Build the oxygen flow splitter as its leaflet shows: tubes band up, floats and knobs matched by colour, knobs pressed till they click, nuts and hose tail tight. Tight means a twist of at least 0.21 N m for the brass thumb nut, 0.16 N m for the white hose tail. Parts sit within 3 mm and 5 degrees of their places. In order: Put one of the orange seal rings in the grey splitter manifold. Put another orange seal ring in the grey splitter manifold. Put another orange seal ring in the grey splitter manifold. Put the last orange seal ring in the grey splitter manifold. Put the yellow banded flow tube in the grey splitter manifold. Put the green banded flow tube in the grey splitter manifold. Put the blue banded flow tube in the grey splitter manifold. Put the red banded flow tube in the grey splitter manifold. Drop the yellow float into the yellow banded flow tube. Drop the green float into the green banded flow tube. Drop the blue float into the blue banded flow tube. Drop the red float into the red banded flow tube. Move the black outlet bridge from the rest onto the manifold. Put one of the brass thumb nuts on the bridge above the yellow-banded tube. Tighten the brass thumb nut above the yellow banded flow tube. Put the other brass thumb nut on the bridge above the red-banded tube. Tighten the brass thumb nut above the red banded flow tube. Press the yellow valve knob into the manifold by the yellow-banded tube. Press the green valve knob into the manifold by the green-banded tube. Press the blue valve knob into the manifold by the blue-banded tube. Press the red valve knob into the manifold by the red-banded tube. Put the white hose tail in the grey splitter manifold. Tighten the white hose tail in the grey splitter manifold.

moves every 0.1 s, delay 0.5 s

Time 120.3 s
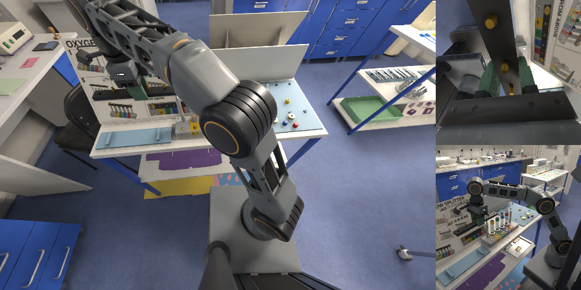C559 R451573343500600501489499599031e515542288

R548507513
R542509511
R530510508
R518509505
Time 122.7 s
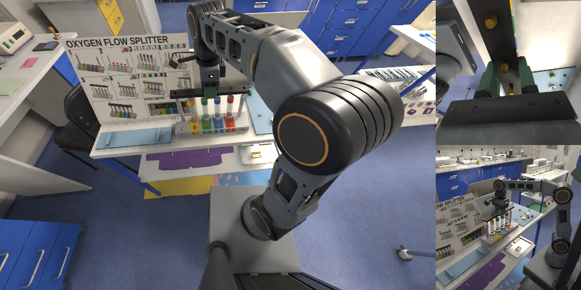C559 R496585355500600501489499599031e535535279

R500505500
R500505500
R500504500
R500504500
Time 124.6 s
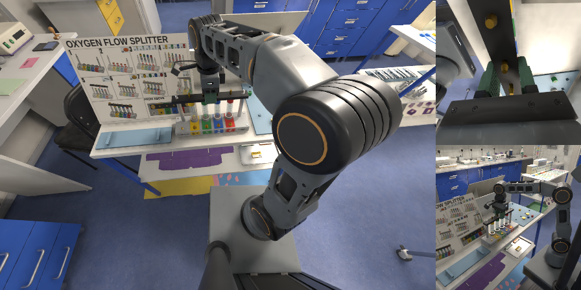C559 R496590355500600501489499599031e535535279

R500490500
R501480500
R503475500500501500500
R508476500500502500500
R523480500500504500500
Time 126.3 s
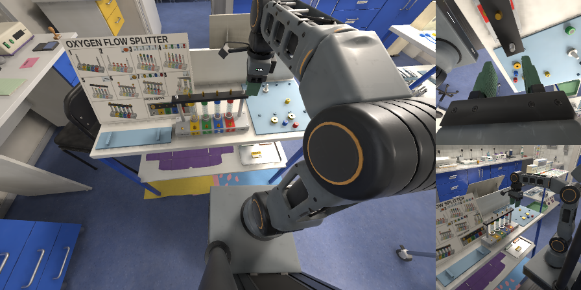C559 R533582354500600500511500599042e542533270

R528535500500506499500
R519528500500504499500
R510519500500502500500
R505509500
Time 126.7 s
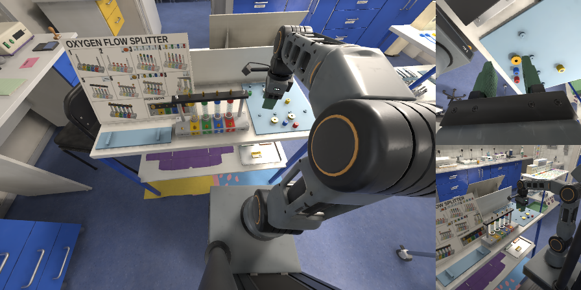C559 R553600354499600500524500597042e544534272

hold
R500501500
hold
hold
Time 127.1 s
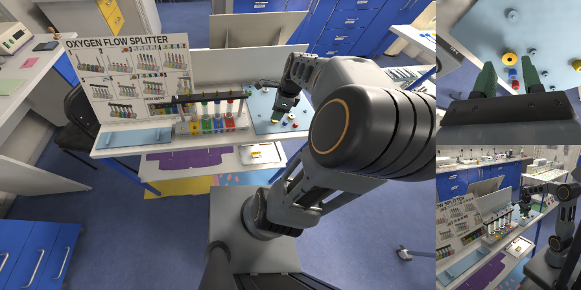C559 R562612354500600500531500595042e545534276

hold
hold
hold
hold
R499507499
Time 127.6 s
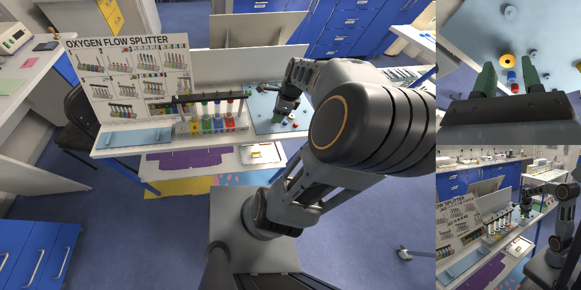C559 R564615354500600500532500595042e546534277

R498513499
R498515500500501499500
R499512500
R500507500500500500500
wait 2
R500500500500500500480
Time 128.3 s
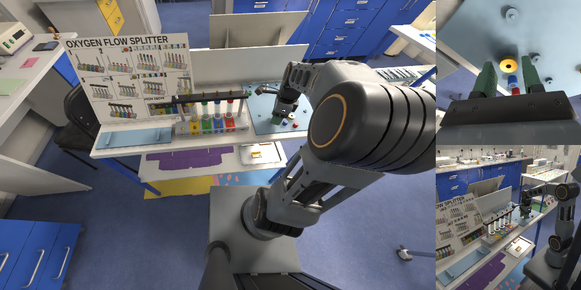C559 R563619354500600500532500595042e546534278

hold
hold
hold
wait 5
R500500500500500500492
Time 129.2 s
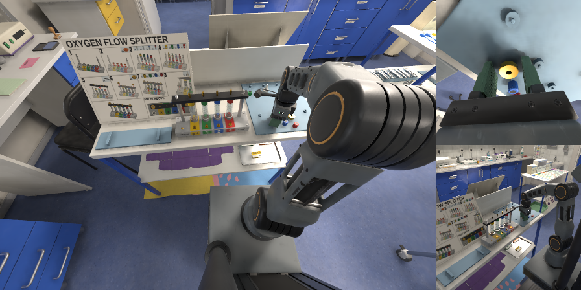C559 R563621354500600500532500595042e546535279

hold
hold
R500492500500500500504
R498482500
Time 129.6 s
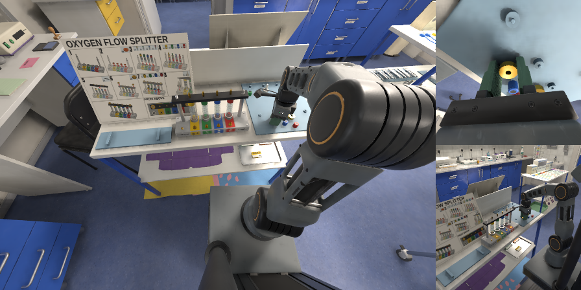C559 R563621354500600500532500595027e546535279

R491471499500502500500
R483463499500504500500
R476457499500505500500
R472455499500506500500
R469454499500506500500
R467455499500506501500
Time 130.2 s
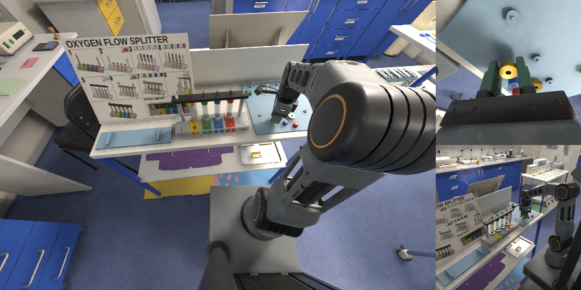C559 R562616354500600500532500595027e546534277

R464458499499506501500
R461461499499506501500
R456467499500506500500
R451475499500507500500
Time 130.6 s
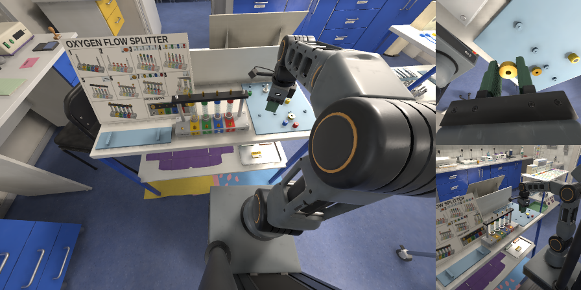C559 R550595353501600501541499591027e543533269

R447484499500507501500
R445491499500506501500
R444497498500506501500
R444502498500506501500
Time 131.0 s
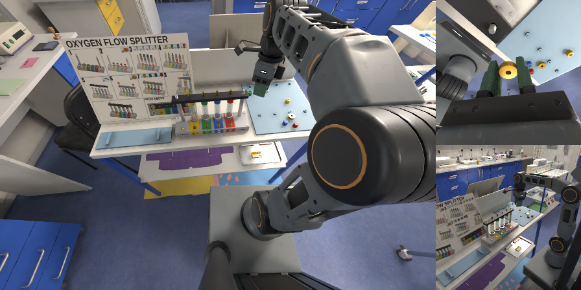C559 R536580353501600500548500588027e543533268

R444504499500506501500
R444504499500505501500
R443505499500505500500
R444506499500506500500
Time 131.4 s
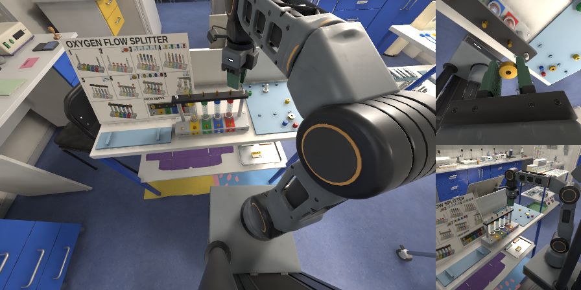C559 R511574352501600500557499582027e540534273

R449507499500506501500
R457508499500504501500
R469509499500503501500
R480510500
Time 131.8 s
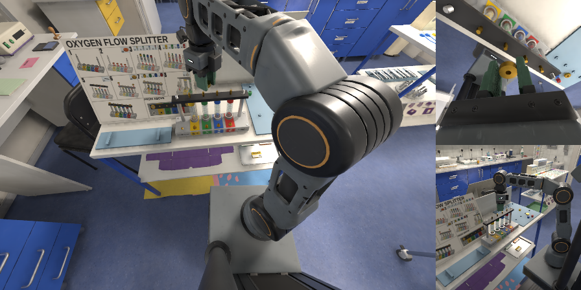C559 R487575352501600501563499577027e532536281

R491506500
hold
hold
hold
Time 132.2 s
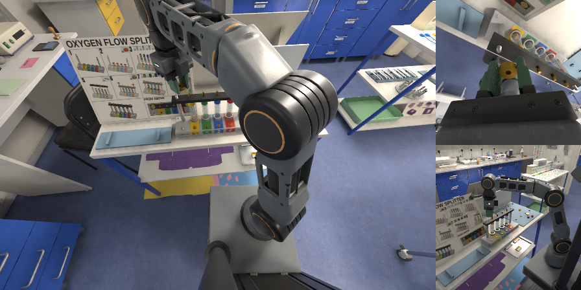C559 R470577351501600500568499573027e525538286

R501505501
R501509501
R500509501
R500506500
R500505500
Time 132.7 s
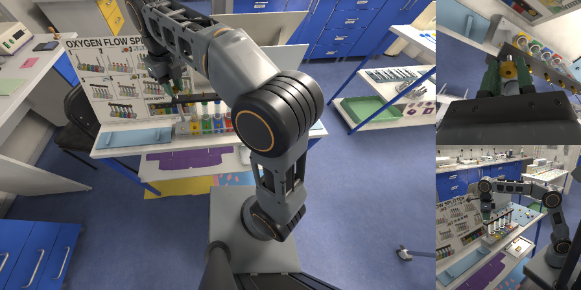C559 R467579351500600500569500572027e522540288

R500504500
R500504500
R500504500
R500503500
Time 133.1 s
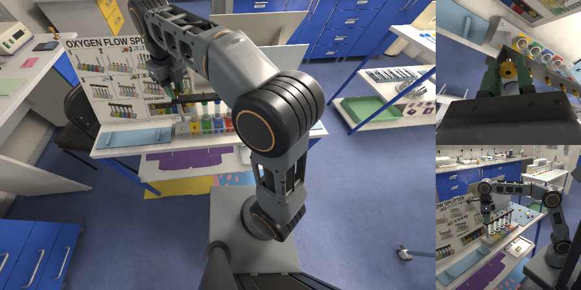C559 R467582351500600500569500573027e522540287

hold
hold
R500501499500511500500
R500501499500523500500
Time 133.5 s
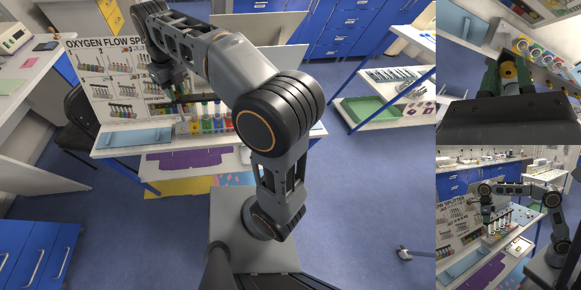C559 R467584352500600500569500573027e522540287

R500501499500538500500
R500501499500550500500
R500501500500557501500
R500501500500558501500
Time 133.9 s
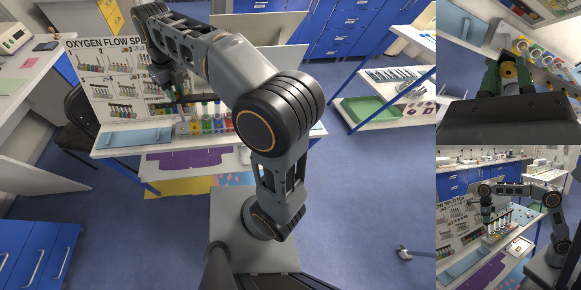C559 R467585352500600501570500572027e522540287

R500501500499558501500
R500501500499557501500
R500501500500557500500
R500501500500558500500
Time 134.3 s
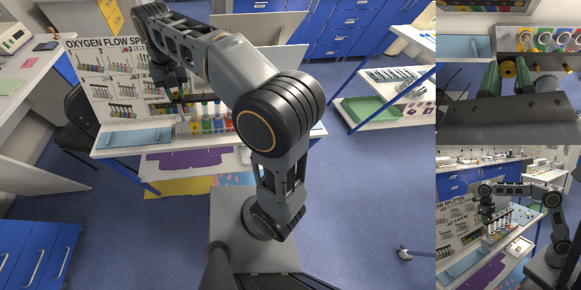C559 R467585351500600501598500520026e522540287

R501501500500558501500
R501501500500558501500
R501501500500558500500
R501501499500556500500
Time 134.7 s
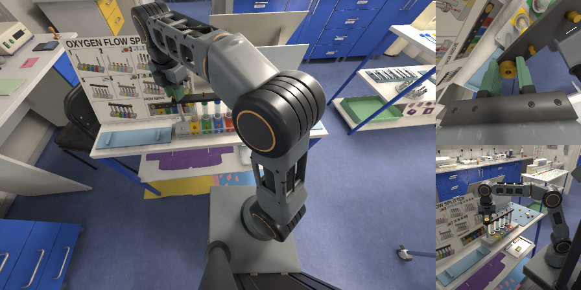C559 R467585352500600500580501440026e522540287

R501501499500549500500
R501501499500540500510
R501501499500523500508
R501501499499509500500
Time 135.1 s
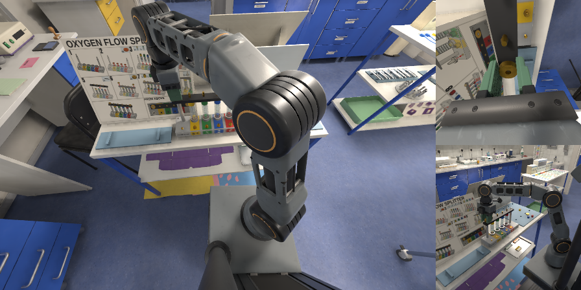C559 R467585352499600501499501400026e522539287

hold
R500500500500500500500
hold
hold
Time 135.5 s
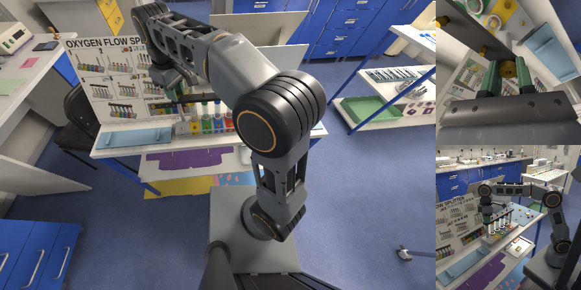C559 R467585352499600501447501415026e523539287

hold
hold
R500499500500489500500
R500499500500476500500
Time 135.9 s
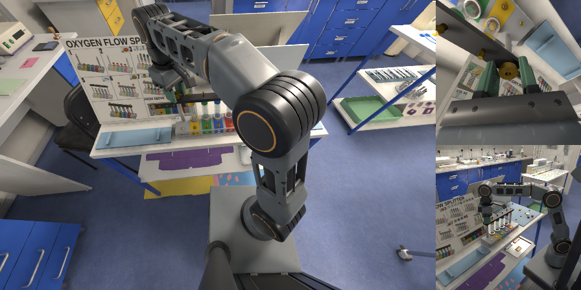C559 R467585351500600501444500417034e523539287

R500499500500460500500
R500500500500448499500
R500500500500441499500
R500500500500440500500
R500500500500440500500
R500500500500440500500
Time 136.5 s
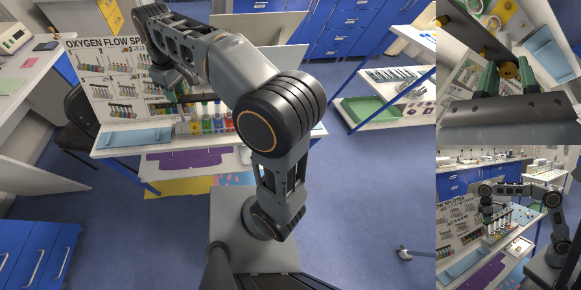C559 R467585351499600501465500406034e523539287

R500500500500440500500
R501500501500440500500
R501500500500440500500
R500500500500440500500
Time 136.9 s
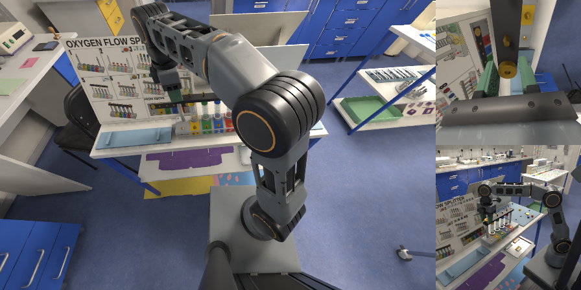C559 R467585351500600501538501407034e522540287

R500500500500440500500
R500500500501440499500
R500500500501440499500
R500499500500440500500
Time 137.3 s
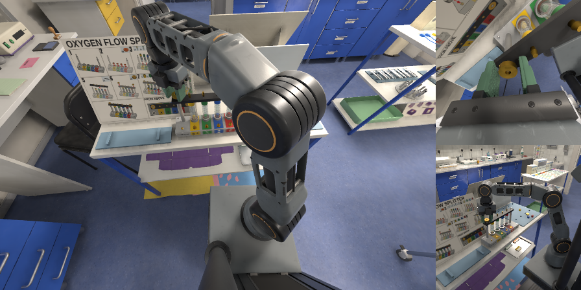C559 R467585352500600501595501470034e522539287

R500500500500440500500
R500500500500440500500
R500500500500440499500
R500500500500440499500
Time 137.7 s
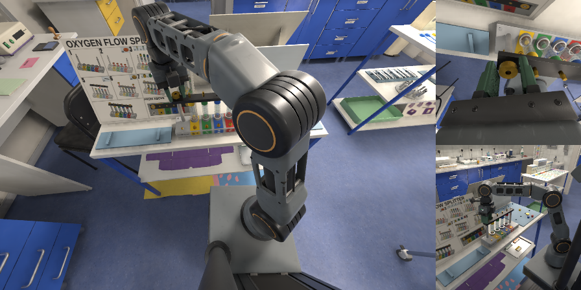C559 R467585351500600501577500563034e522539287

R500500500500440500500
R500500500500440500500
R500500500501440500500
R500500500501440500500
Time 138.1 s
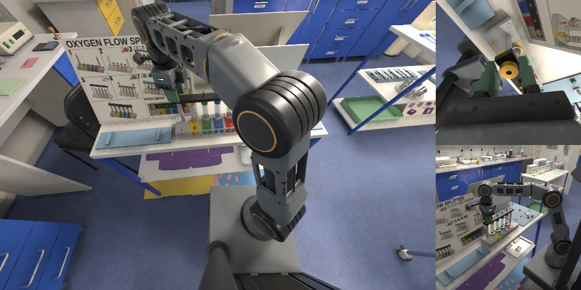C559 R467585352499600500500500600034e522540287

R500499500500440500500
R500500500500442499500
R500500500500449500500
R500500500500459500488
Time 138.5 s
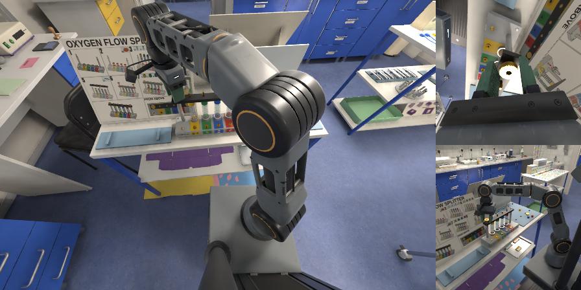C559 R467585352500600500423500564034e522539287

R501500500500476500500
R500500500500491500500
hold
hold
